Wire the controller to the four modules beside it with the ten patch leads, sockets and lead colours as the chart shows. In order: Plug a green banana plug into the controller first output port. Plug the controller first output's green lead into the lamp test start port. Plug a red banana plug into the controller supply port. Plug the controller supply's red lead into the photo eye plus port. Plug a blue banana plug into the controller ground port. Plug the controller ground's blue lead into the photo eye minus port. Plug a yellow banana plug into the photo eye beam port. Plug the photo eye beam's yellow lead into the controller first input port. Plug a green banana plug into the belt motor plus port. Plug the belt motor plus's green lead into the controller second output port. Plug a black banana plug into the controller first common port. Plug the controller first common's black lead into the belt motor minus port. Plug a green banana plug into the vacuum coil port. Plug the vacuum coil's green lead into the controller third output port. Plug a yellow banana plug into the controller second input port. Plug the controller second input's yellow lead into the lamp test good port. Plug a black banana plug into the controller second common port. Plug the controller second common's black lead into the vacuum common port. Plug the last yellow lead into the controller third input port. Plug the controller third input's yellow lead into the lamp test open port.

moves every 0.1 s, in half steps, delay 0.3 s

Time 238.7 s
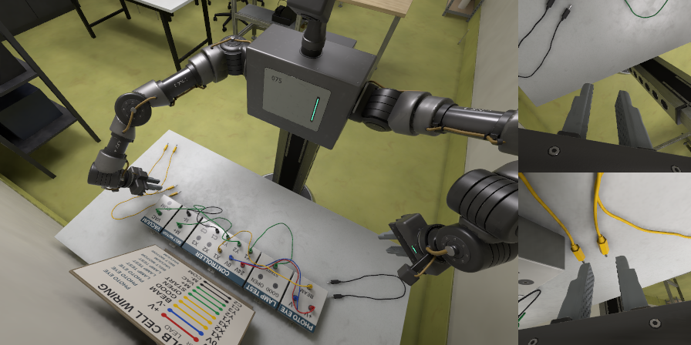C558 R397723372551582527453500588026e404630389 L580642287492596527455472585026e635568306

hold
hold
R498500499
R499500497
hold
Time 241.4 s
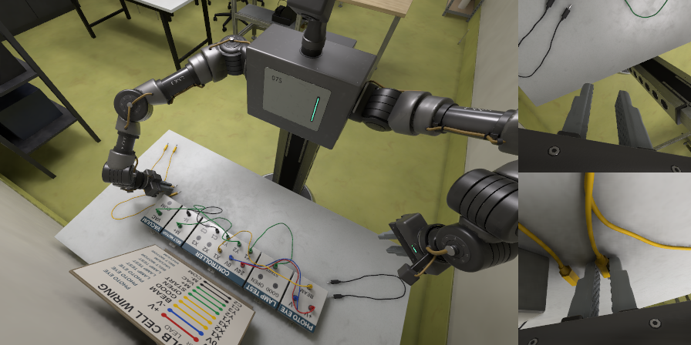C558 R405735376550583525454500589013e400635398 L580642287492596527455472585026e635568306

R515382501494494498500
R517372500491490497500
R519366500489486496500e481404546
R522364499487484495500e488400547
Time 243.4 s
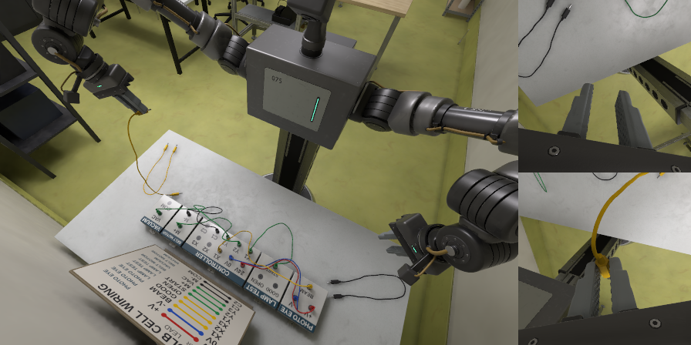C558 R421612373542591499410542511013e414550437 L580642287492596527455472585026e635568306

R597486513454440516500e464542566
R614510515463450515500e454556541
R622522514470458513500e454554509
R626532509475466510500e464544483
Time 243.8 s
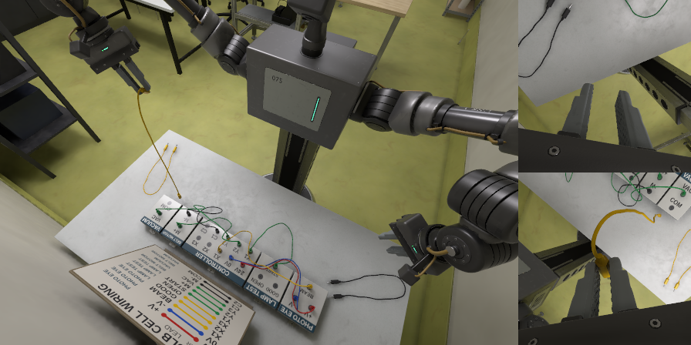C558 R433599374536592484413526457013e413551451 L580642287492596527455472585026e635568306

R627538500480472508500
R626546485485480505500
R620550466490486503500
R605554437494496500500
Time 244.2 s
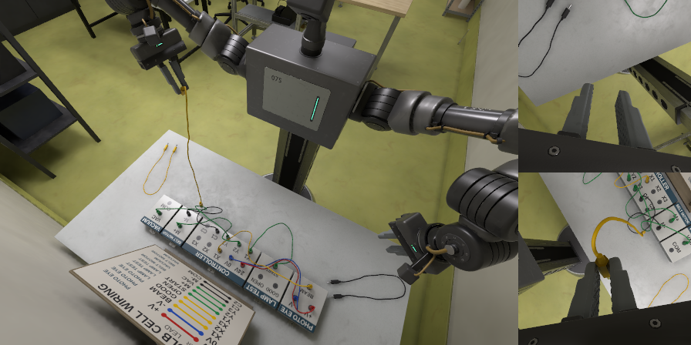C558 R457604376532591475428506431013e406559450 L580642287492596527455472585026e635568306

R590556413494504498500e541470377
R575564401493510495500e545482372
R567574401491514495500e546496370
R559582406489516494500e545514372
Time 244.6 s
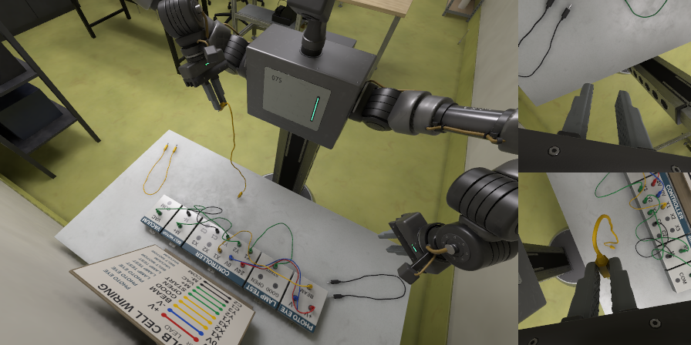C558 R480614368531591471434499425013e412553429 L580642287492596527455472585026e635568306

R551590410487518495500
R541598413487520495500
R531604413487522493500
R515610416486522493500e524576396
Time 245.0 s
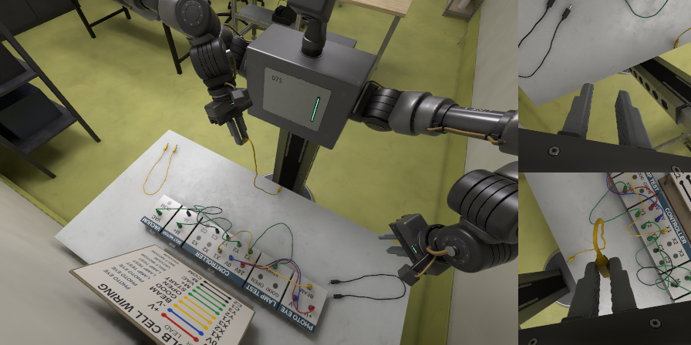C558 R493629348530588464428496431013e422554403 L580642287492596527455472585026e635568306

R498612421484524492500e510590412
R474610429482526490500e485606433
R452610437481528489500e460624456
R432602446479526488500e436632488
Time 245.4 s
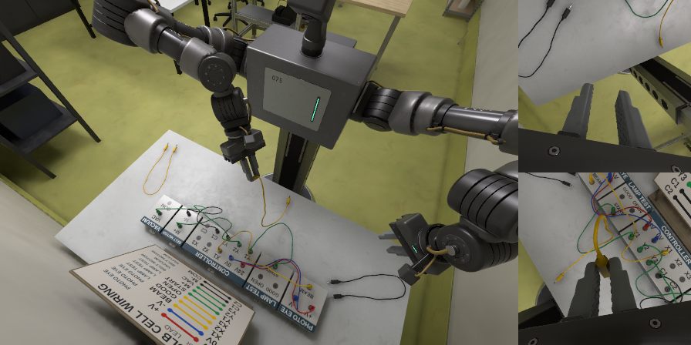C558 R499650330527583452419493442013e427568381 L580642287492596527455472585026e635568306

R417600454479526486500e422642517
R405594462479526486500
R401594469481526487500
R399594475481524487500
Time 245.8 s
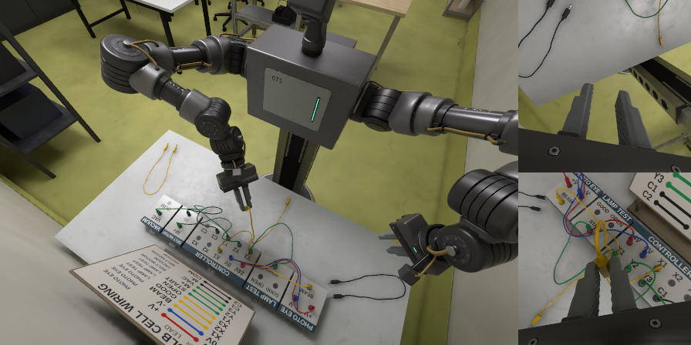C558 R489671318524574437409493458013e416594378 L580642287492596527455472585026e635568306

R402598478483520488500e442640588
R413604482486516491500e466620573
R429606485489512494500e486600550
R454600492
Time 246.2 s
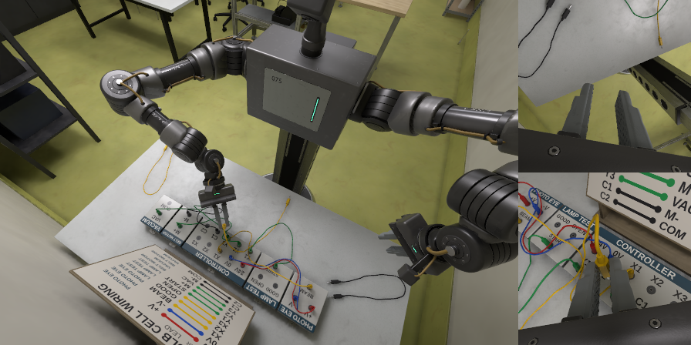C558 R470690311519563424403497474013e401623392 L580642287492596527455472585026e635568306

R476584496
R489552500
R497522503
hold
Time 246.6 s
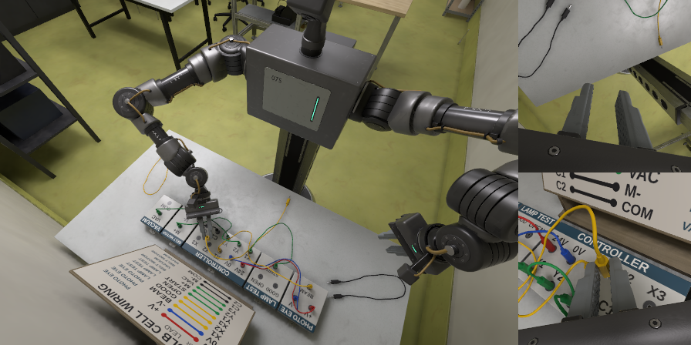C558 R457709308516557420402499480013e400640399 L580642287492596527455472585026e635568306

hold
hold
hold
hold
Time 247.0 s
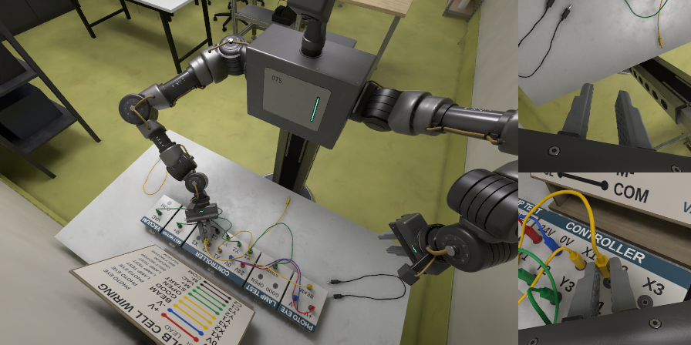C558 R456714308516557420402499480013e401642400 L580642287492596527455472585026e635568306

R500504500501500498500
R502510501
R502512501
R500512500
R500512500
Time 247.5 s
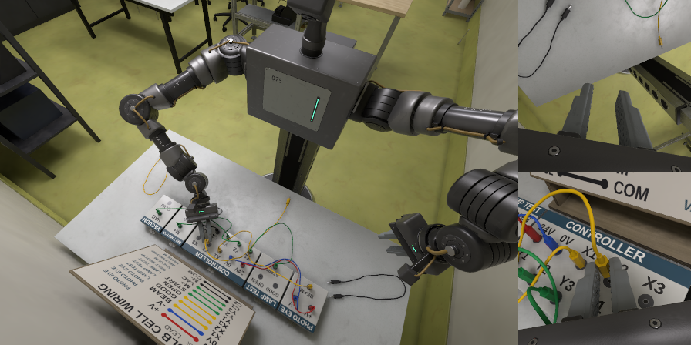C558 R457715308516558420402500480013e401642400 L580642287492596527455472585026e635568306

R500512500
R502512501
R500512500
R500514500
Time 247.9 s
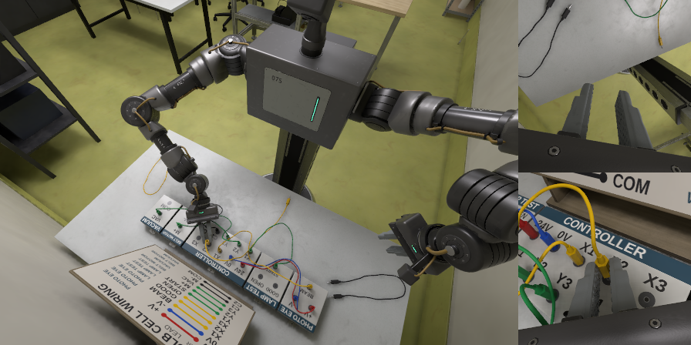C558 R457717308516558420402500480013e401644400 L580642287492596527455472585026e635568306

R499514502
R499516502
R500520500
R500518500
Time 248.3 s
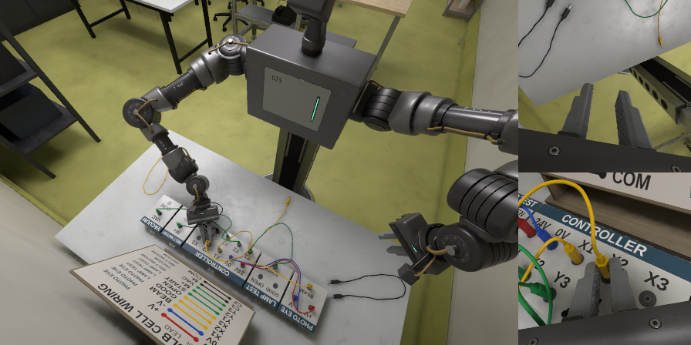C558 R457719308516557419402500481013e402646400 L580642287492596527455472585026e635568306

R499520502
R500524500e506506494
R500528500e507506492
R500528500
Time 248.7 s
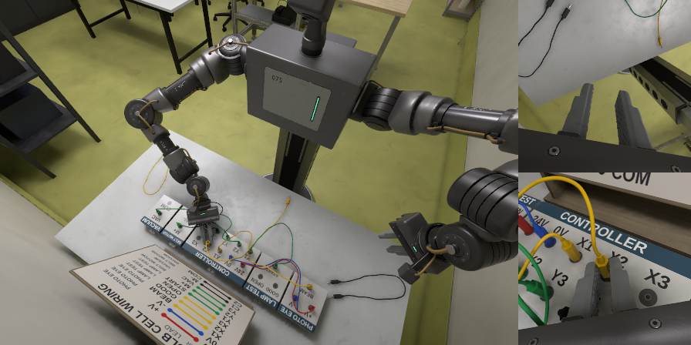C558 R457720308516556419402500481013e403648400 L580641288492596527455472585026e635568306

R498502499502500501500
R500502500
hold
hold
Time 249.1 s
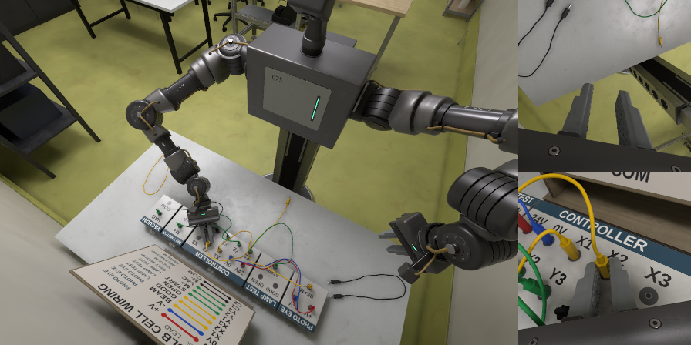C558 R457721308516556418402500481013e403648400 L580642288492596527455472585026e635568306

hold
R500502500502500501500
hold
R500500500
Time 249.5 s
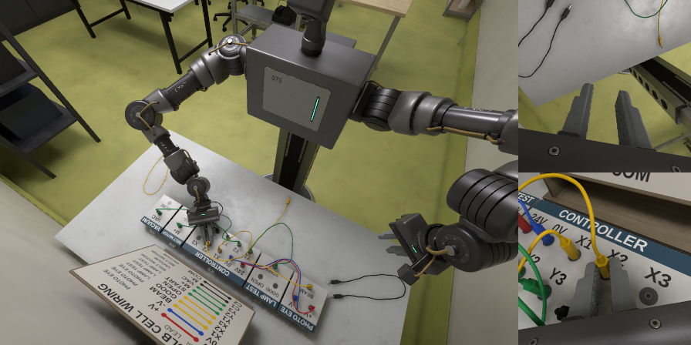C558 R457721308516556419402500481013e403648400 L580642287492596527455472585026e635568306

R500498500503500499500
hold
hold
hold
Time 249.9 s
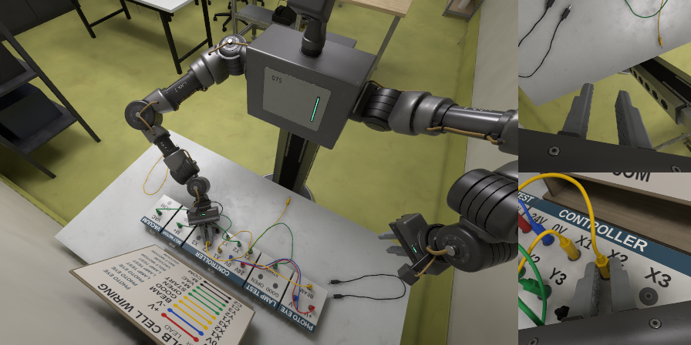C558 R457721308516557419402500480013e403647400 L580642287492596527455472585026e635568306

hold
R499498502500500500513
hold
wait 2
R500492506 L495504507499506502500
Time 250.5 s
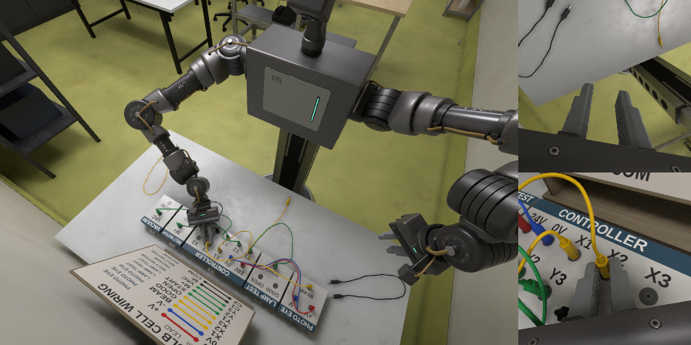C558 R457721308516557420402501480019e403647400 L580642287492596527455472585026e635568306

R495472526 L478512526501522504500
R490446547 L462524548501542509500
R484422564504500499500e457434549 L451536561501564515500
R477410570511498498500e454408552 L450548563502578520500
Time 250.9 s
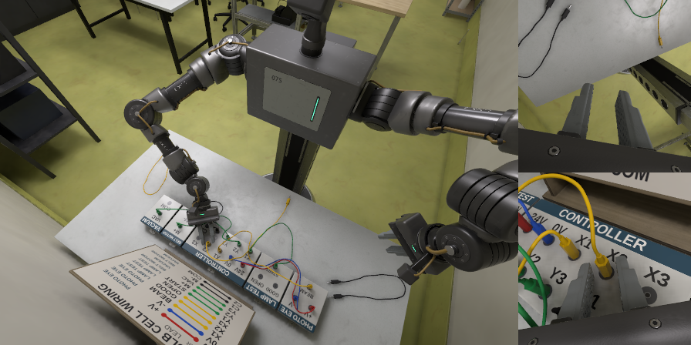C558 R456720309516558420402501480026e401646402 L579642288492596527458472586026e635568306

R471408570525496494500e463378540 L454558558502588524500
R467416569539496491500e472362531 L459564549505592527500e466536463
R458426570548498491500e484360526 L466564541507594528500e466550458
R451434574551500493500e494372528 L470564538506594530500e463554460
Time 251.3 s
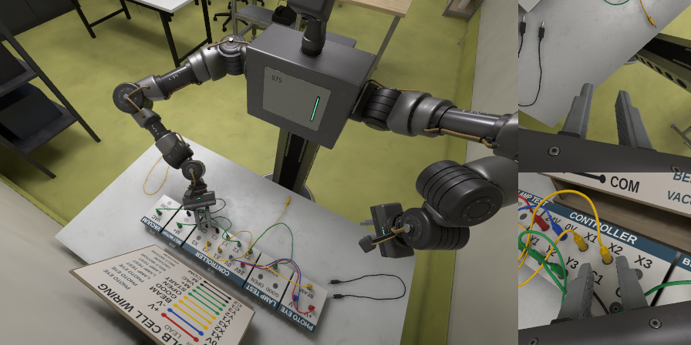C558 R453704322518561423402503480026e393629412 L569650300496595531504469595026e629571301

R447438579553502493500e501388532 L470560536506592532500e461540467
R445440583553502493500e505404534 L471556534508590532500e457530472
R440440585553502493500e507416534 L473554535510592533500e452526474
R438438586551502495500e510428533 L474552531511592536500e450526478
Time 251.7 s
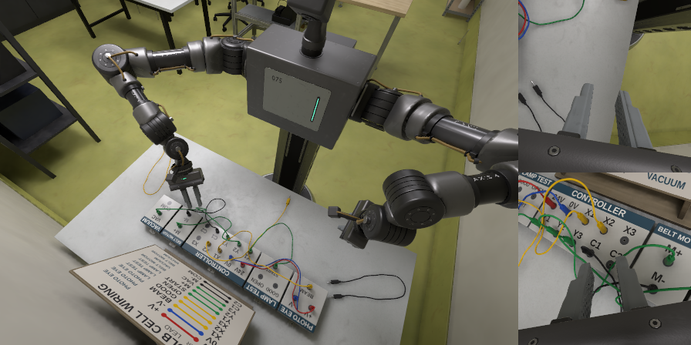C558 R444689337523581446403515481026e391603418 L563664308500593537567473569026e621580293

R438434586547502498500e511436534 L475548527512592538500
R438434591543502498500e513442534 L477546528512590538500
R437432594539502499500e509456539 L479542529512590538500
R434428598534502499500 L477542530513590541500
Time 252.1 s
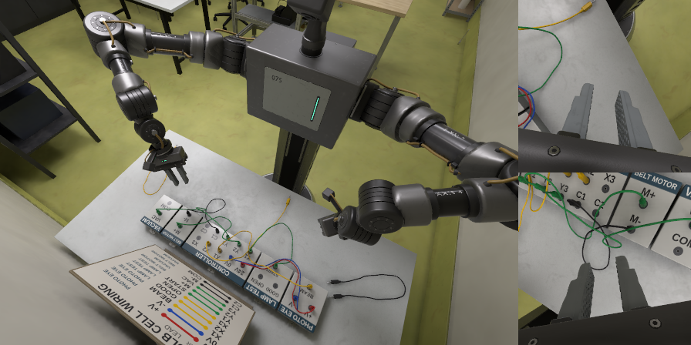C558 R432676355526593476404525490026e392589427 L557675315504590543599491511026e611585289

R435432594528500499500 L477540530515590541500
R440436587521500501500 L477538528516590544500e456542487
R451448572513500500500 L478536526518588545500e462546487
R464460553e509478541 L478536526520586545500e457540489
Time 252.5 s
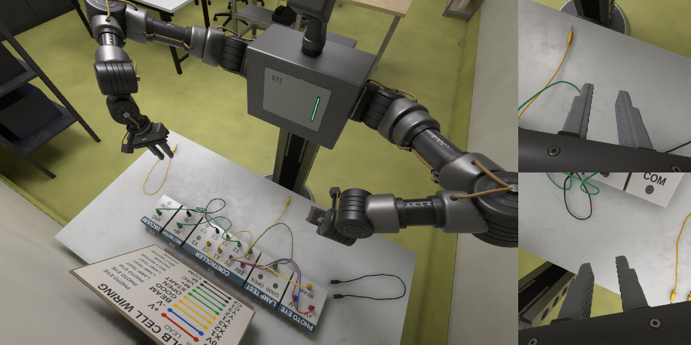C558 R420662374527596499404527497026e393581437 L552684321508588547584519450026e600591285

R481478529 L478536526522586546500e451532493
R492490510 L477536528521586548500e448526497
R497500501 L477538528523584550500e449528499
L475536527524584551500
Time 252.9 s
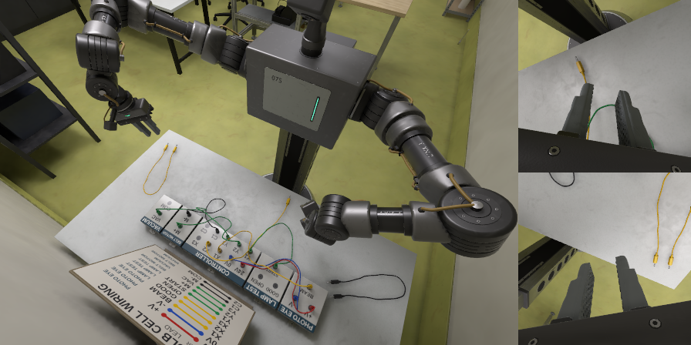C558 R411652387527596505404527499026e395577446 L548691327513584553530547417026e591599283

L477538530524582551500
L476538532526580554500e457544502
L476540532526580554500e460552501
L476540532528578554500e454544505
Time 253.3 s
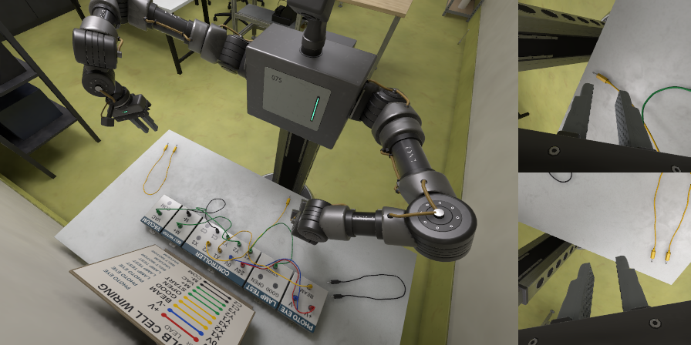C558 R410652387527596506404527499026e395577445 L543699332518580557462559429026e580605283

L476544532529576555500
L477550534529576555500
L478554537529572555500
L483556536527564550500
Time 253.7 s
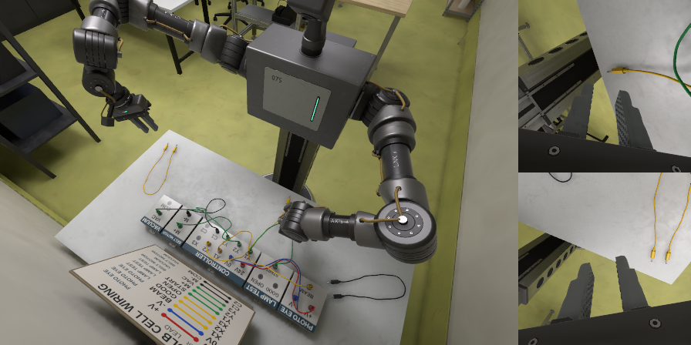C558 R410652387527596506404527499026e395577445 L538707339522576562413544476026e570614285

L491556531520548539500
L498550525512530526500e469532515
L500530513506514513500
hold
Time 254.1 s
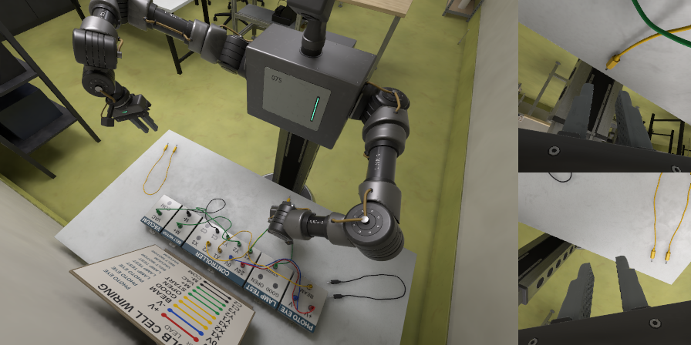C558 R410652387527596506404527499026e395577445 L534719347526571565404509528026e559623288

hold
L505506515
L511516529
L516526539
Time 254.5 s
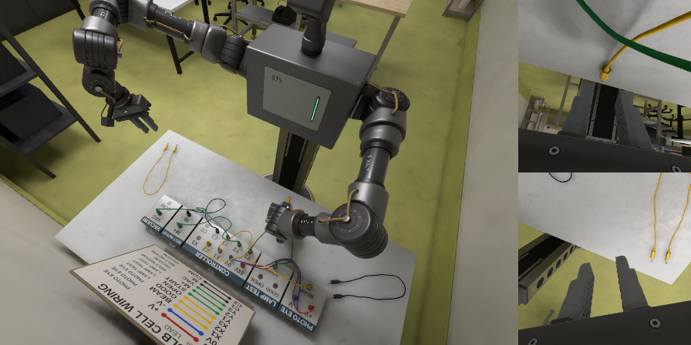C558 R410652387527596506404527499026e395577445 L534724349526571566407500537026e557625290

L518534540
L514536533499498502500
L510534525
L507524515
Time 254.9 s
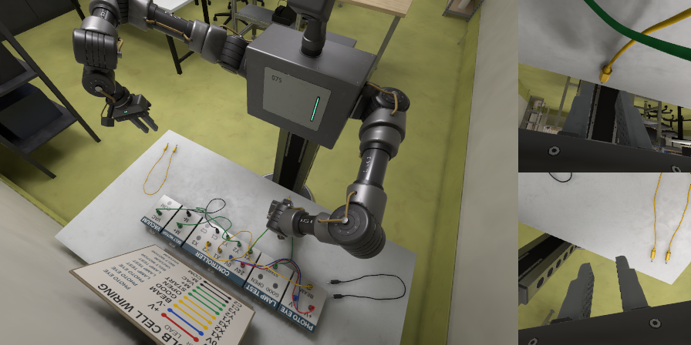C558 R410652387527596506404527499026e395577445 L536728355526571566407500537026e557631290

L503516510
L501508503
hold
L500500500
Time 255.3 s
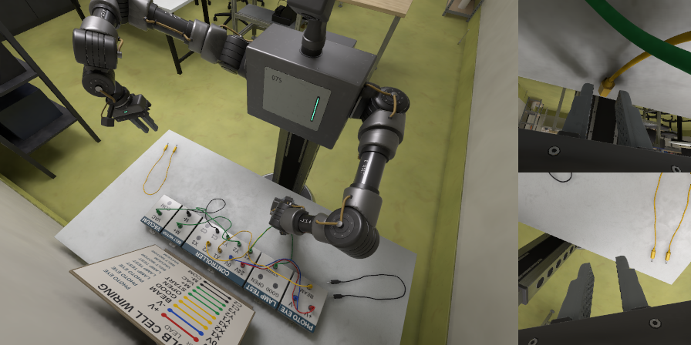C558 R410652387527596506404527499026e395577445 L538734359525571566407500536026e557636291

L500500500500500500474
hold
hold
hold
